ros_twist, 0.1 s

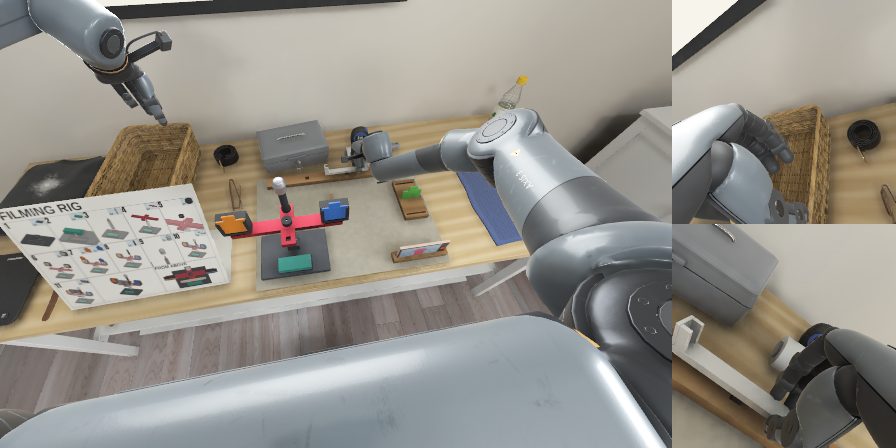R 738 -198 55, 7 0 -100, 100 -2 7, 13, tips 17 29 123, 25 58 124, 6 57 124, -13 40 65. L 689 299 358, 0 0 -100, -87 -50 0, 40, tips 17 -18 123, 26 -75 124, 6 -75 125, -13 -40 67. Base. Head -10 58. Camera 118 -12 701, 52 -9 -85, -17 -98 0

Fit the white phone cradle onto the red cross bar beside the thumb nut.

right_twist: {linear: {x: -0.004, y: 0.000, z: 0.003}, angular: {x: 0.00, y: 0.00, z: 0.00}}
right_gripper: {position: 0.000}
right_thumb: {thumb_x: 0.000, thumb_y: 0.000, thumb_z: 0.000}
right_index: {index_x: 0.000, index_y: -0.012, index_z: 0.000}
right_middle: {middle_x: 0.000, middle_y: -0.018, middle_z: 0.006}
right_ring: {ring_x: 0.000, ring_y: 0.001, ring_z: -0.021}
left_twist: {linear: {x: 0.000, y: 0.000, z: 0.000}, angular: {x: 0.00, y: 0.00, z: 0.00}}
left_gripper: {position: 0.040}
left_thumb: {thumb_x: 0.000, thumb_y: 0.000, thumb_z: 0.000}
left_index: {index_x: 0.000, index_y: 0.000, index_z: 0.000}
left_middle: {middle_x: 0.000, middle_y: 0.000, middle_z: 0.000}
left_ring: {ring_x: 0.000, ring_y: 0.000, ring_z: 0.000}
cmd_vel: {linear: {x: 0.000, y: 0.000}, angular: {z: 0.00}}
head: {pan: 0.00, tilt: 0.00}
